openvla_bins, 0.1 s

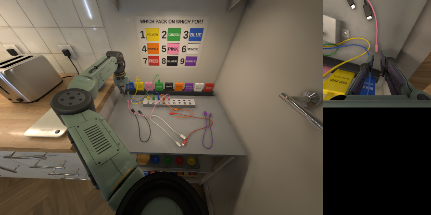R -249 -93 751, -1 68 73, -96 20 -20, 18. Base. Head 1 45. Camera 528, 0 -71 -70

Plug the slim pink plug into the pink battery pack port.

128 132 128 131 127 128 38 128 128 128 128 128
